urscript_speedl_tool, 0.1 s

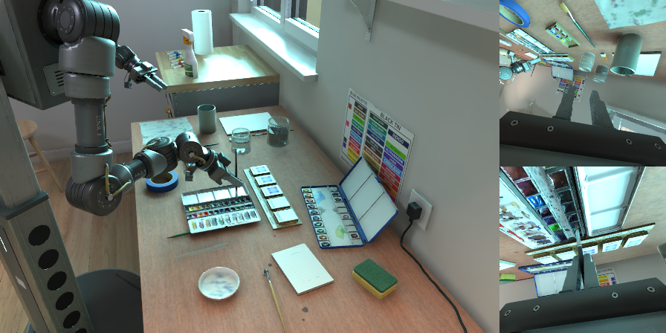R -40 701 1026, 67 72 20, -28 0 96, 6. L -357 564 1505, 79 47 -40, 41 9 91, 26. Base. Camera 786, 0 53 85, 100 0 0

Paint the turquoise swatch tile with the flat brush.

speedl(in_tool([0.000, 0.000, 0.000, 0.00, 0.00, 0.00]), a=5) # right
rq_move(255) # right
speedl(in_tool([0.000, 0.000, 0.000, 0.00, 0.00, 0.00]), a=5) # left
rq_move(194) # left
set_base([0.000, 0.000, 0.00])
